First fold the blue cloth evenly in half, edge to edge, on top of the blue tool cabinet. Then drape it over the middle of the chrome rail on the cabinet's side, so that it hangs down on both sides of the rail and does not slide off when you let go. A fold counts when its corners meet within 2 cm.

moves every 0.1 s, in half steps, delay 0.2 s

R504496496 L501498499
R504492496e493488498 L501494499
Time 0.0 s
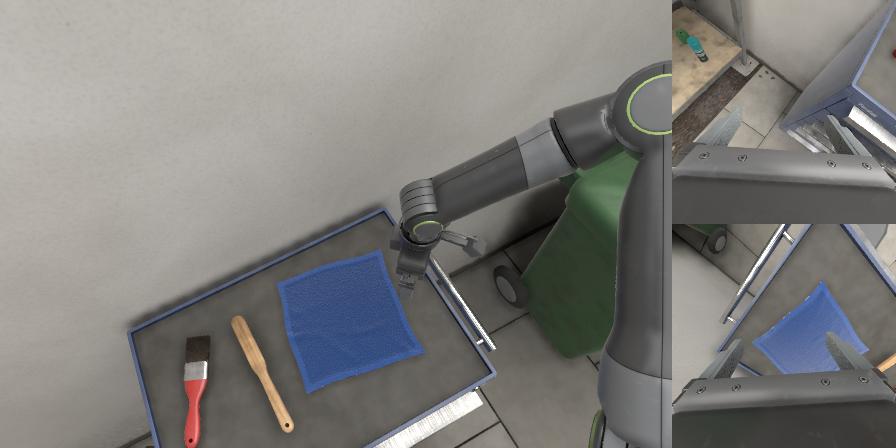C561 R519693329500600500469500405110e578594326 L411730170454576545553483583110e499713116

R504478499e493474498 L500480497e497480503
R504462499e494460497 L502462496e497464500
R504452496e500458500 L502452496e496458501
R506450495e503462500 L503454497e496458501
R506456497e494456497 L501460499e498460504
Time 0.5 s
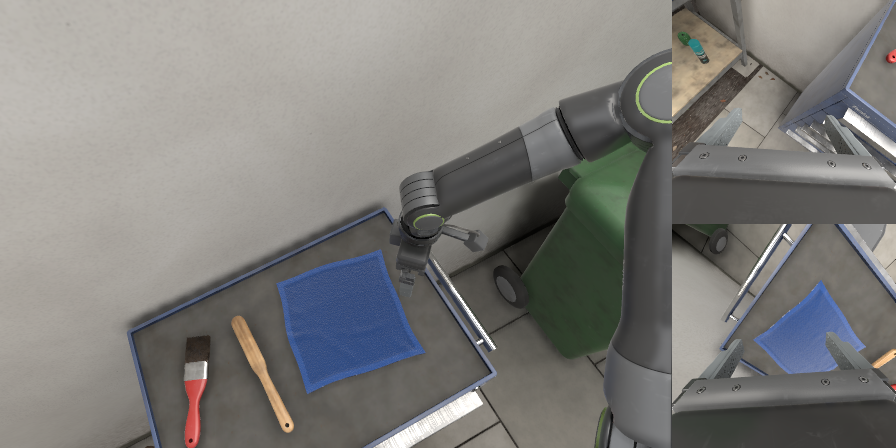C561 R519688329500600500469500405110e578590326 L410724170454576545553483583110e499709115

R506472497e479450495 L501474499e501466504
hold
R503496497
hold
hold
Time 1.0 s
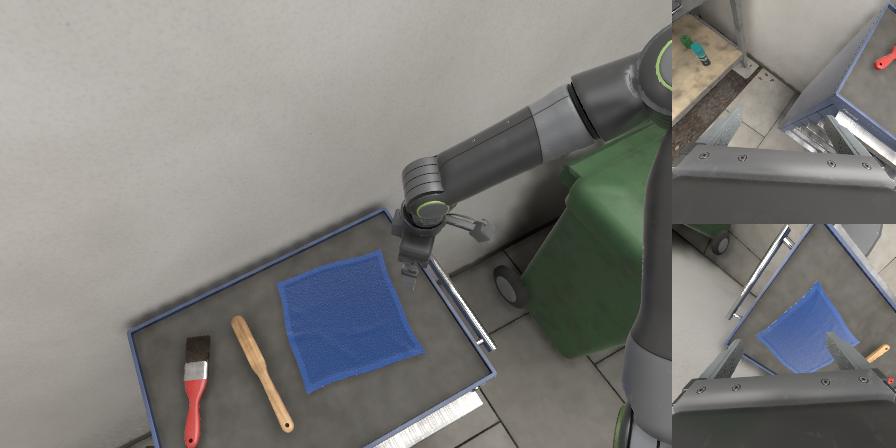C561 R520681329500600500469500405110e577580326 L411717170454576545553483583110e499700116

hold
hold
R503498497501498501500
R500500500503496503500
R497502503503494506500
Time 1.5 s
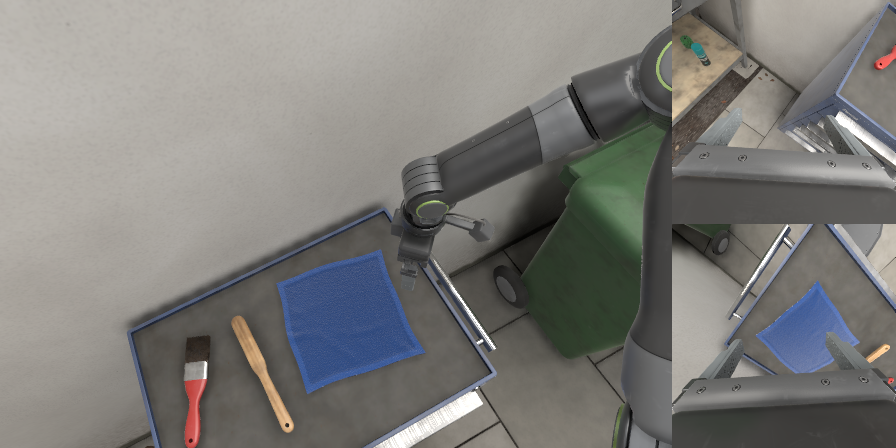C561 R519681329500600500469500405110e578581326 L411717170454576545553483583110e499700116

R494502505504492510500
R491504508506490513500
R488506511508486515500
R484508512509482516500
R480508513510480520500
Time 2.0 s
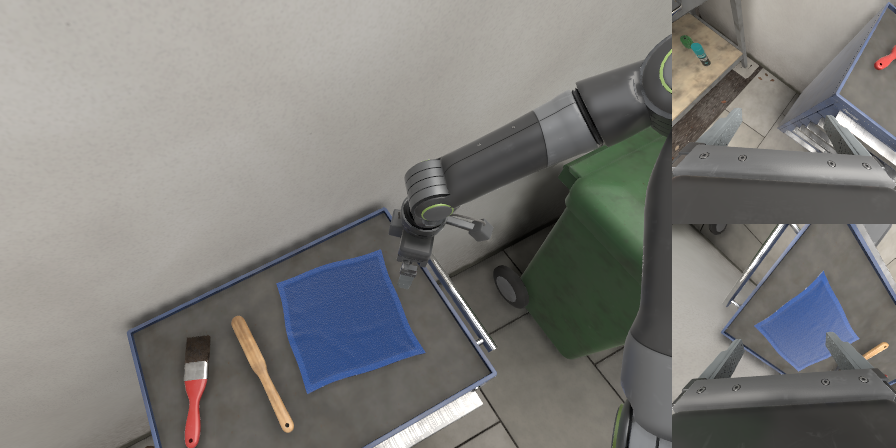C561 R517682331491600504476501403110e581584328 L411717170454576545553483583110e499700116

R474506513512478522500
R471504513513476526500
R467502508514474528500e529542508
R464502505517472531500e522536507
R462498502521470532500e527542505
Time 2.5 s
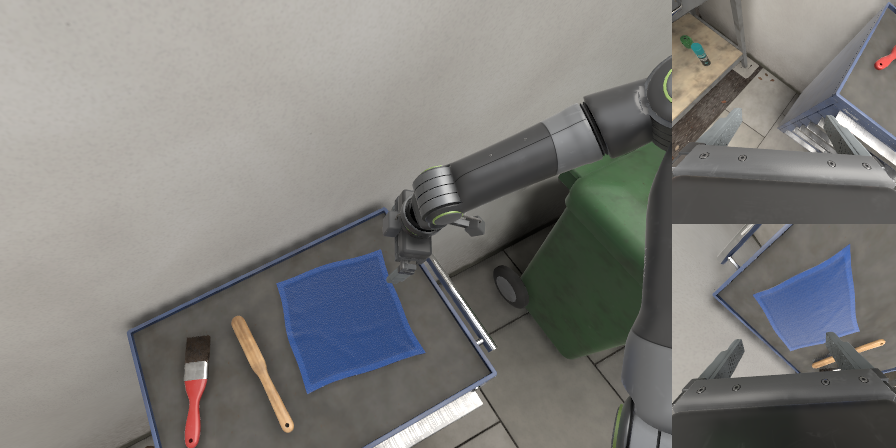C561 R508685335469595509496508400110e587593330 L410717170454576545553483583110e499700116

R459492497521468535500e534558504
R458486492522466536500e535564503
R458482487525464537500e535570500
R457478480528464540500e533576497
R456470475531464542500
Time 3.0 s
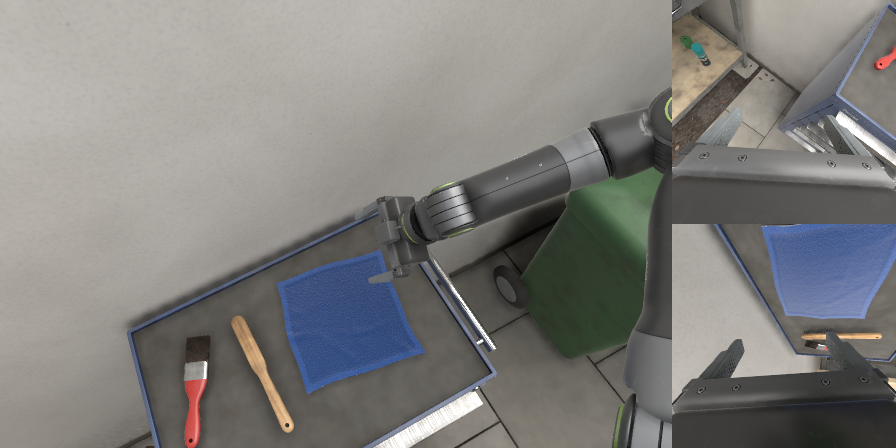C561 R495684335435575512522533408110e596610332 L411717170454576545553483583110e499700116

R457462474535464544500
R459452478542464543500
R463448477548464543500
R469448472549464542500
R475452463552464542500
